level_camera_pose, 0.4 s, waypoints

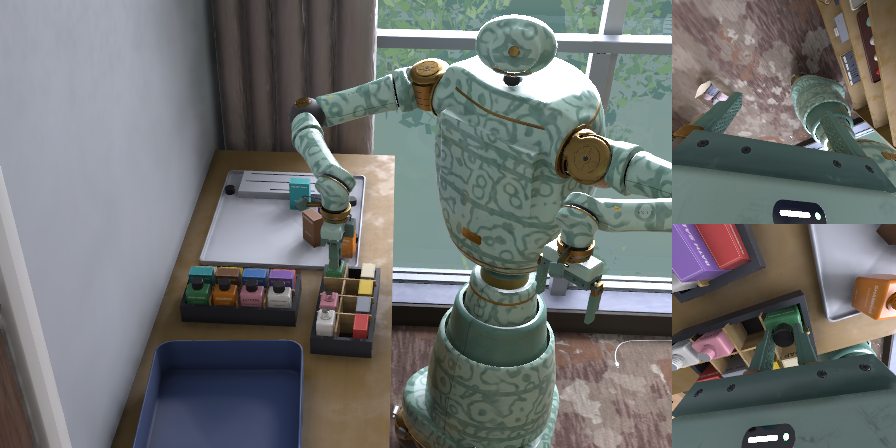R -3 1254 1662, 0 100 0, 20 0 98, 26. L 456 1135 1361, 0 100 0, -65 0 76, 110. Base. Camera 1352, 0 57 82, 100 0 0
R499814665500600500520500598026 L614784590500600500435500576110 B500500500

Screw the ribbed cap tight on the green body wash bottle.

R499813665499600500520500598037
